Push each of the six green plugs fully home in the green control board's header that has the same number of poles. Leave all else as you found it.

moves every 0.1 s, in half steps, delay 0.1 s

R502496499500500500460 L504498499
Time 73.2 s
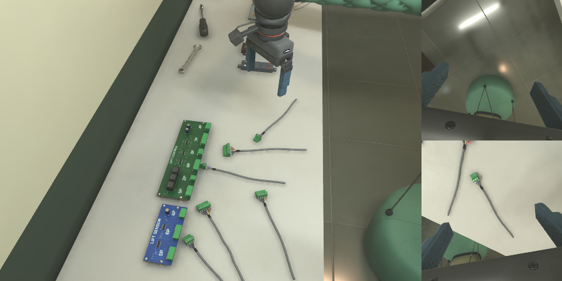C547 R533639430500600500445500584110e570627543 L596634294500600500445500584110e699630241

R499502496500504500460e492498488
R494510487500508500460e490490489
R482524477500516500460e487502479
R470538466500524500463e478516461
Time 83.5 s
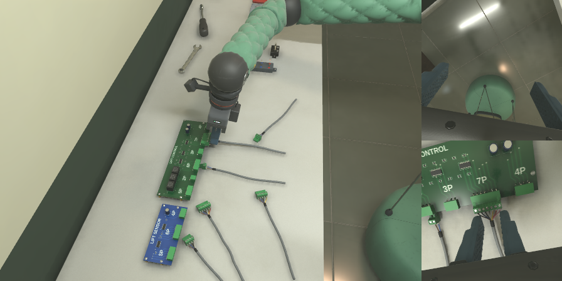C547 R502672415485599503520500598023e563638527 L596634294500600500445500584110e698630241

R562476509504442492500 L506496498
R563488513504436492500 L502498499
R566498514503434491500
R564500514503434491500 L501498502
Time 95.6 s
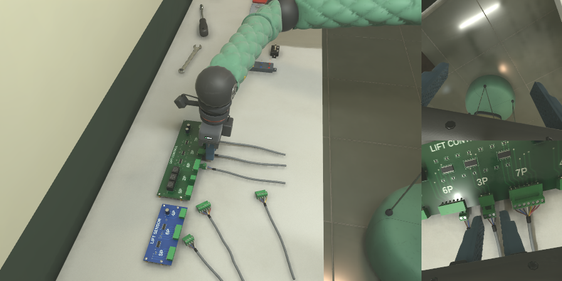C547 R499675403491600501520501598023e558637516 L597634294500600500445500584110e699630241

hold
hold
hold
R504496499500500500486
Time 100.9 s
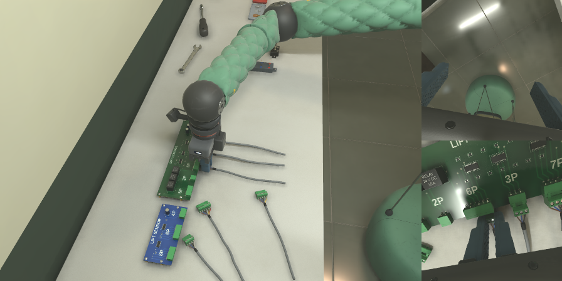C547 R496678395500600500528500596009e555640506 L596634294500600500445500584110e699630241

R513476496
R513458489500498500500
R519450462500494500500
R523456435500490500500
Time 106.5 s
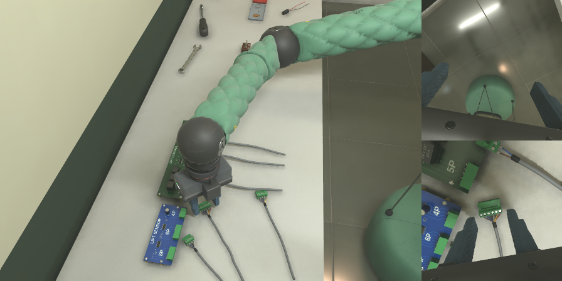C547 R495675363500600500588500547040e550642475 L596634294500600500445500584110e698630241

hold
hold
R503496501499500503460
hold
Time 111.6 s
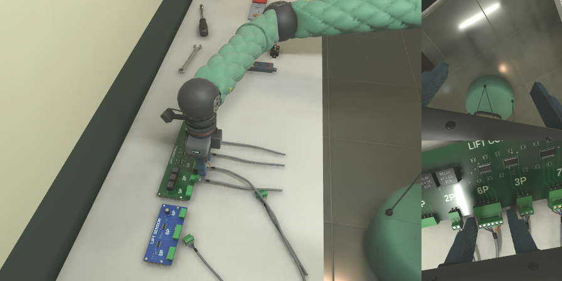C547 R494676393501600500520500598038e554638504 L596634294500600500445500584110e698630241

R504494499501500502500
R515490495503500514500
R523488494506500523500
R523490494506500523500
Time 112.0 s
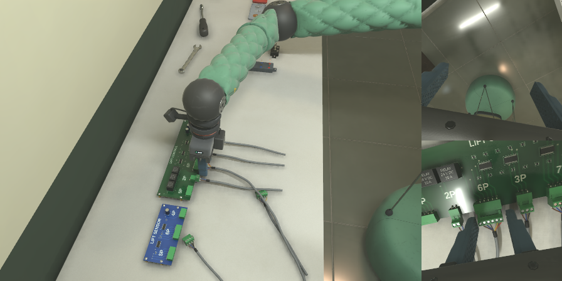C547 R496675393495600501520500598038e554638504 L596634294500600500445500584110e699630241

R516492497503500516500
R508496497501500508500
hold
hold
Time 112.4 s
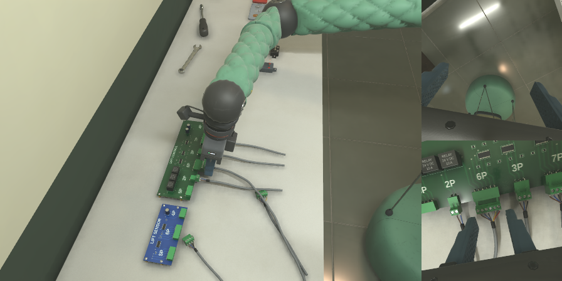C547 R498674392485599503521500598038e555637506 L596634294500600500445500584110e699630241

R504496499500500500480
hold
hold
hold
hold
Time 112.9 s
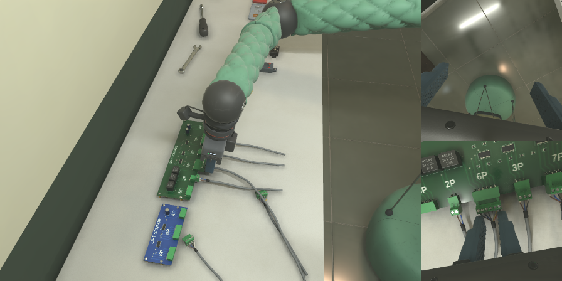C547 R498674392485599503521500598018e555637506 L596634294500600500445500584110e699630241

R496496501
R491498505
R485500507
R482502508
R476502510
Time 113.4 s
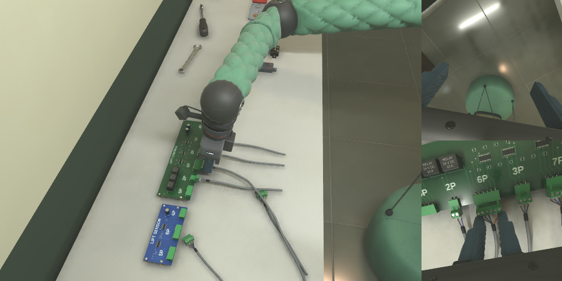C547 R497674392485599503520500598018e555637506 L597634294500600500445500584110e699630241

R473504513
hold
R477504512 L499498503
hold
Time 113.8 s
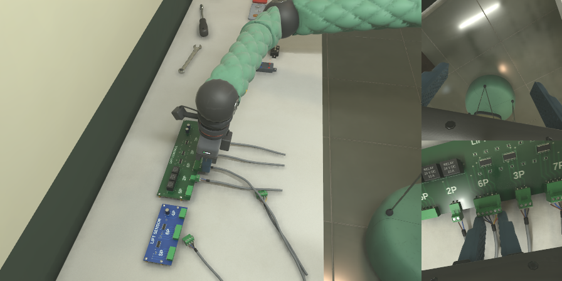C547 R496675393487599502520500598018e555637506 L597634293500600500445500584110e698630241

R479504511
R480502511
R493500504
R508492497
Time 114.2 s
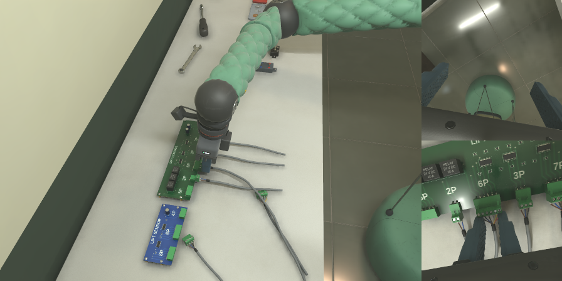C547 R496675393488599502520500598018e555637506 L597634293500600500445500584110e698630241

R513480496
R518464492501504504500
R528458478498526501500 L506494500
R539466459495548497515
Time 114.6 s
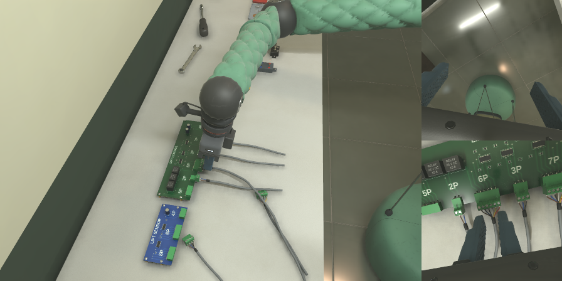C547 R498671392486599503524500597018e554636506 L596634294500600500445500584110e698630241

R544482447494562494500 L504498499
R543492446494568494500e488512439 L502500499
R543498446493570492500e488500445
R543500446493570492500e489498449
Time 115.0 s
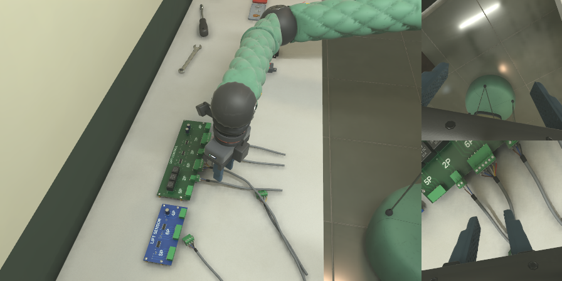C547 R507668381492600504564502576033e552638497 L596634294500600500445500584110e699630241

R543500446493570492500e489494449
R545502445494568494500e492500450
R537500452494558496500e495510453
R528502465496544495500e498518463
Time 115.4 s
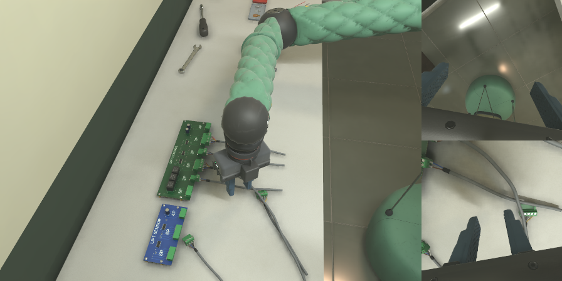C547 R515669369498600502593501536033e550636489 L597634294500600500445500584110e699630241

R515498482497524497500
hold
hold
R502498499500500500500 L503496501
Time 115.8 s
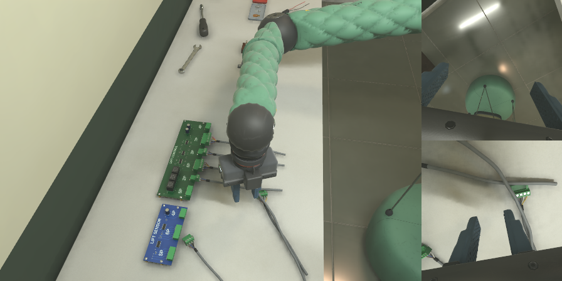C547 R518669366500600500598500522033e550638486 L597634294500600500445500584110e699630241

R502498499
R504504499
R504512499
R506522500
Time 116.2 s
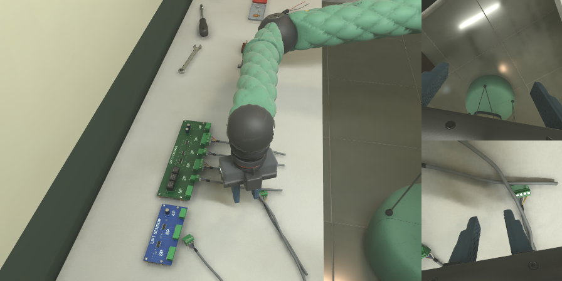C547 R518670366500600500598500522033e550638486 L597634294500600500445500584110e698630241

R506524500
R509522501
R513512502
R521506506
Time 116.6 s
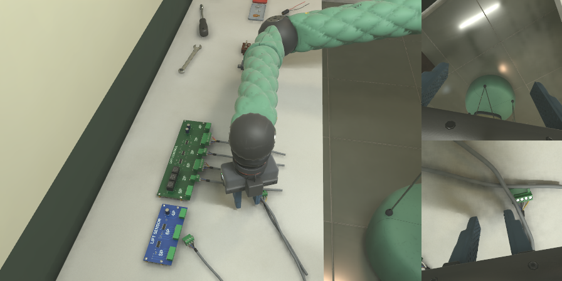C547 R519676366500600500598500522033e551640487 L596634294500600500445500584110e698630241

R525500506
R530498507
R529498505
R527500506
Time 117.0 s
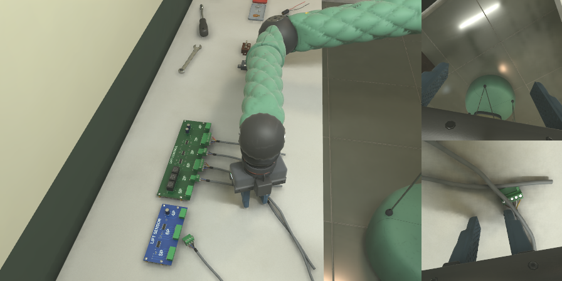C547 R524676367500600500598500522033e551641488 L597634294500600500445500584110e698630241

R523502505
R518504504
R516504503
R511502503500502500500
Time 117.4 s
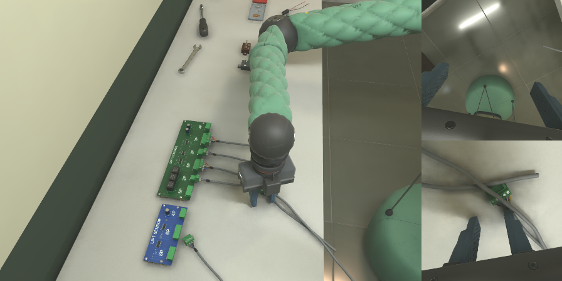C547 R528677368500600500598500522033e552642490 L597634294500600500445500584110e698630241

hold
hold
R503498501
hold
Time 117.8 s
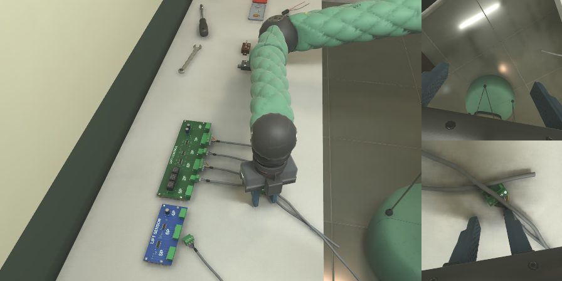C547 R529677368500600500598500521032e552642491 L597634294500600500445500584110e698630241

hold
hold
R502486499
R502474499500496500500
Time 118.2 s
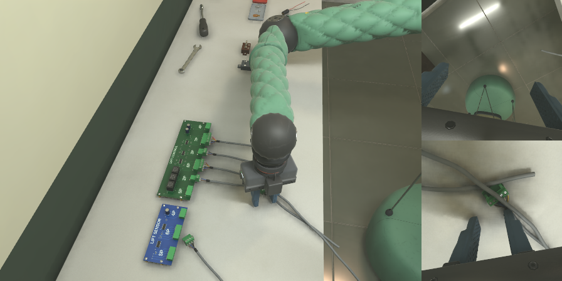C547 R529677368500600500598500521033e552642491 L597634294500600500445500584110e698630241

R505466503500480500500
R511468507500460500500
R517476513498448501500
R523486518498442501500
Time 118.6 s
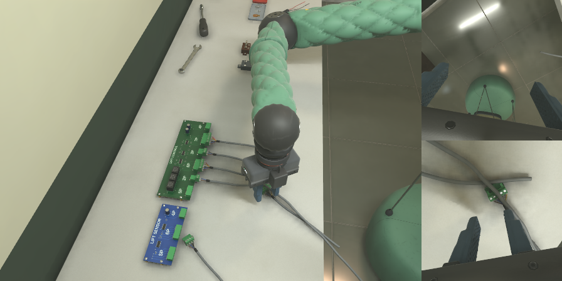C547 R530672369500600500592500540033e551640491 L596634294500600500445500584110e698630241

R523492520501446502500
R520492516500454500500
R512494511500474500500
R506496504500492500500
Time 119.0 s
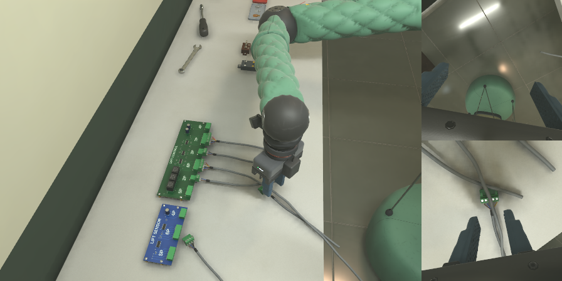C547 R534670373500600499571501570033e552638496 L597634294500600500445500584110e698630241

hold
R502498499
hold
hold
hold
R503498501
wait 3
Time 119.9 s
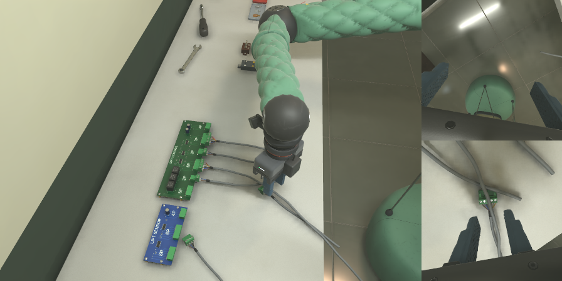C547 R534671373500600500571500570033e552638496 L596634294500600500445500584110e698630241

R503508501500498500489
R504518501502496499500
R504520501502496499500
R502514499
R503508501
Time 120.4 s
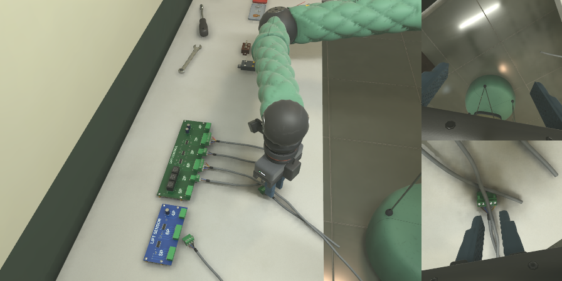C547 R535675373500600500569499572022e552639496 L596634294500600500445500584110e698630241

R503500501
hold
R502496499500500500478
hold
